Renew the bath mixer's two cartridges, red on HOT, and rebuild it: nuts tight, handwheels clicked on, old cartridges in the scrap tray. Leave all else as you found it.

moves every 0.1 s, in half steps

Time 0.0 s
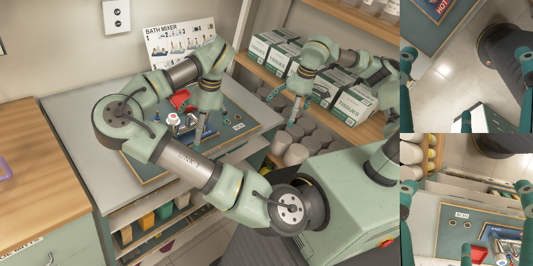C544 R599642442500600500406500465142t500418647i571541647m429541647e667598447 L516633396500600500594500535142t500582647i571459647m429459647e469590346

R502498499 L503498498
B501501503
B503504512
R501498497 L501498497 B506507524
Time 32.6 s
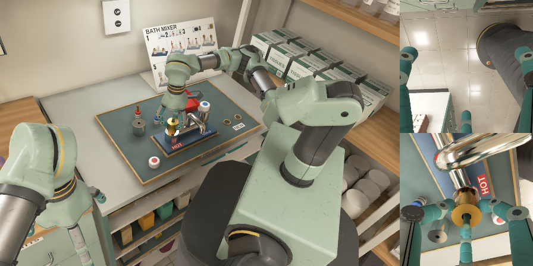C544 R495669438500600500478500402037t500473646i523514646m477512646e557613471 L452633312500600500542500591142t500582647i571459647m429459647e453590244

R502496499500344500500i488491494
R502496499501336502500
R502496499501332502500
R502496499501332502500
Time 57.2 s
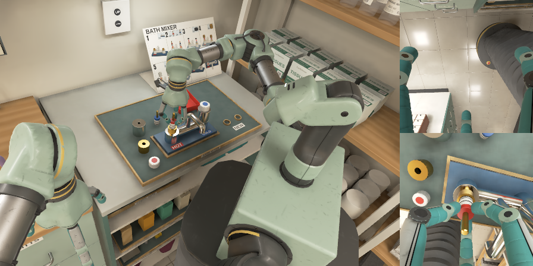C544 R495666438500600499593500536018t500482646i514508646m486509646e559599469 L452633312500600500542500591142t500582647i571459647m429459647e453590244

R502512499
R502512499i477485484m524483483
R502512499
R503510498
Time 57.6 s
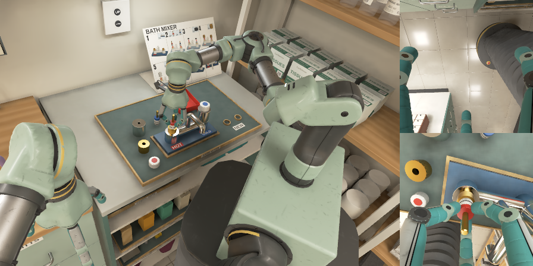C544 R495668438500600499593500536018t500482646i514508646m485508646e558600469 L452633312500600500542500591142t500582647i571459647m429459647e453590244

R503512498
R503512498
R502512499
R501512497
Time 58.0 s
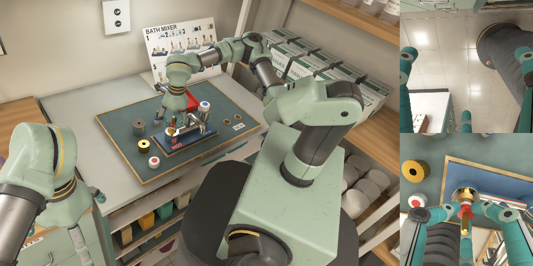C544 R495671438500600500593500536018t500482646i514508646m485508646e558601470 L452633312500600500542500591142t500582647i571459647m429459647e453590244

R501508497
hold
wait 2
Rt500516492i482488489m519487488
R502500499500502500500t500506498i494496497m507495497
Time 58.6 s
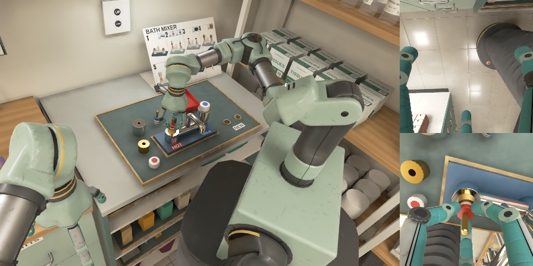C544 R495672438500600500593500536018t500482646i514508646m485508646e558602470 L452633312500600500542500591142t500582647i571459647m429459647e453590244

Rt500499500i501500500m499500500
R502496499t500498500i502501500m498501500
R502476499t500497500i502501500m497501500
R503448501t500496500i503502500m497502500
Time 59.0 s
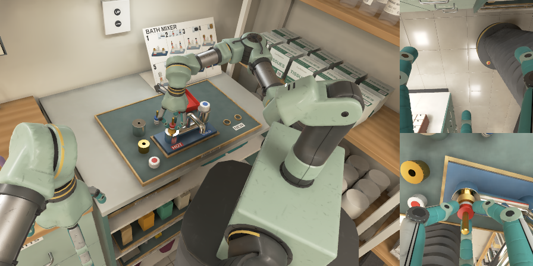C544 R495671438500600500594500535024t500479646i517509646m483510647e558602470 L452633312500600500542500591142t500582647i571459647m429459647e453590244

R502416508500502500500t500488500i511507500m489507500
R505398525500506500500t500486500i514508500m486508500
R507410567500518500500
R511436611500528500500
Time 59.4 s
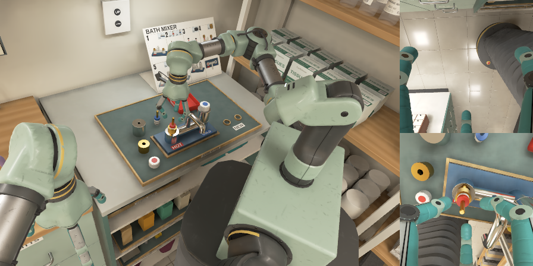C544 R495659441500600500594500533051t500466647i528516646m471517647e560596469 L452633312500600500542500591142t500582647i571459647m429459647e453590244

R514468652500538500500
R516494677502542499500
R516512686502544499500
R519526686502544499500
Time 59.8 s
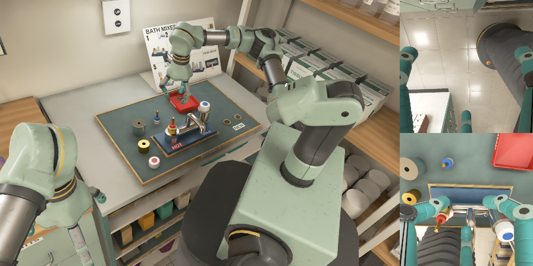C544 R497656465500600499599500513056t500464646i531518646m469518647e567597470 L452633312500600500542500591142t500582647i571459647m429459647e453590244

R518536685502544499500
R519546682503542501500
R517556676503542501500
R516566660503538501500
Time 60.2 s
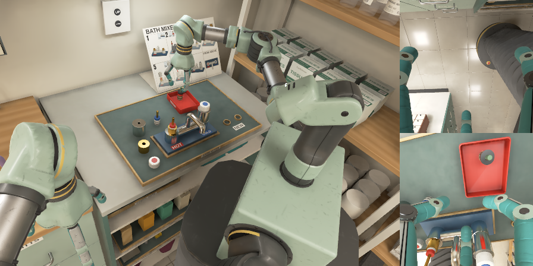C544 R499662493500600499600500491056t500464646i531518646m468518647e566601471 L452633312500600500542500591142t500582647i571459647m429459647e453590244

R513568626503530501500
R508562585503522501500
R505544545
hold
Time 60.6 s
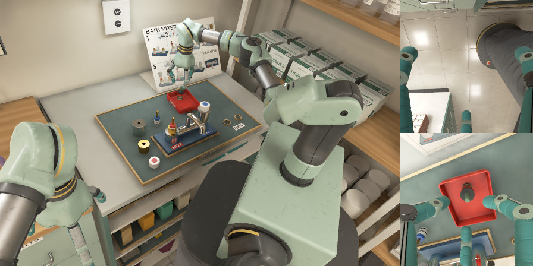C544 R500672509500600499597500477056t500464646i531518646m468518647e560606471 L452633312500600500542500591142t500582647i571459647m429459647e453590244

hold
hold
hold
hold
hold
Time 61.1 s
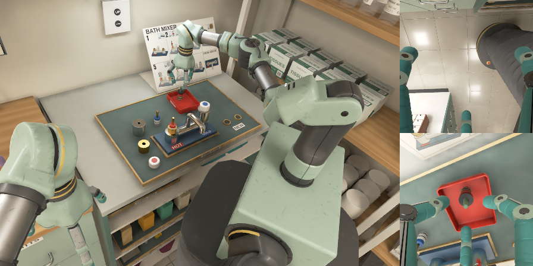C544 R500673510500600500597500476056t500464646i531518646m468518647e559607471 L452633312500600500542500591142t500582647i571459647m429459647e453590244

hold
R502496495
hold
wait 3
R501512497t500505500i496498500m505498500
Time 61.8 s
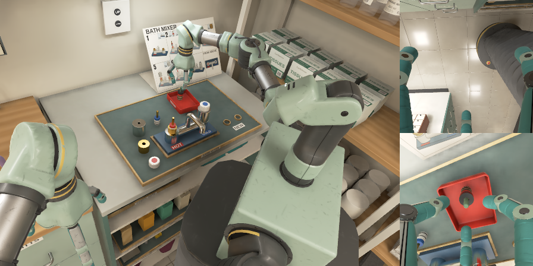C544 R500673510500600500597500476056t500464646i531518646m469518647e559607471 L452633312500600500542500591142t500582647i571459647m429459647e453590244

R501528497
R501546497i496498500m505498500
R501556497t500505500i496498500m504497500
R501552497t500505500i496498500m504497500
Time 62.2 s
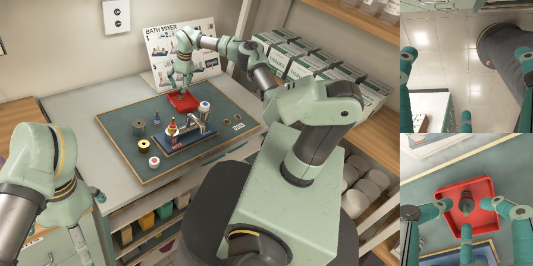C544 R500679510500600500597500476045t500469646i527515646m474516647e559610471 L452633312500600500542500591142t500582647i571459647m429459647e453590244

R501542497i496498500m504497500
R501524497500500500500t500505500i496498500m504497500
Rt500504500i496498500m505497500
Rt500504500i496498500m505498500
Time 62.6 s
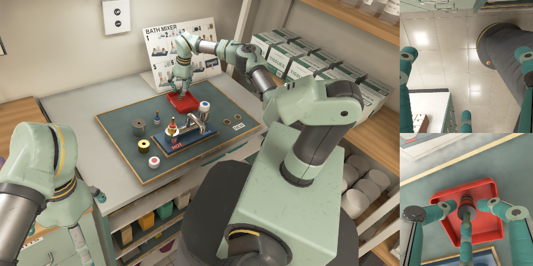C544 R500685510500600500597500476033t500476646i522513646m479512647e558613471 L452633312500600500542500591142t500582647i571459647m429459647e453590244

Rt500505500i496498500m505498500
Ri496498500m505497500
Rt500505500i496498500m505497500
Rt500501500i499499500m501499500
Rt500508496i490494495m511494494
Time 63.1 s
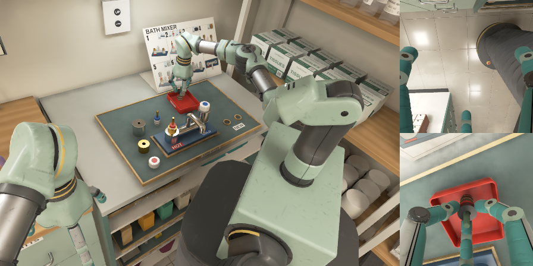C544 R500685510500600500597500476025t500480647i519511647m483510648e558613471 L452633312500600500542500591142t500582647i571459647m429459647e453590244

R503498498t500516492i480488488m520488487
R503494498t500521489i474485483m526485482
R502478499
R501456497500502500500
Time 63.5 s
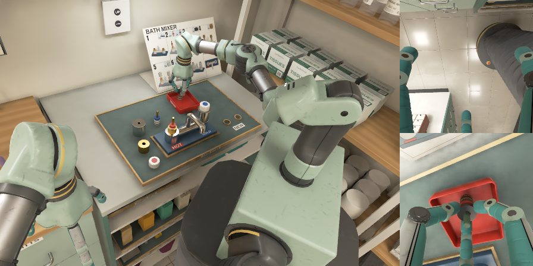C544 R500684510500600500597500476022t500481646i518510646m485509646e558613471 L452633312500600500542500591142t500582647i571459647m429459647e453590244

R500428496m524486484
R499408487500506500500
R498398451502514499500e521440497
R494396407500522500500
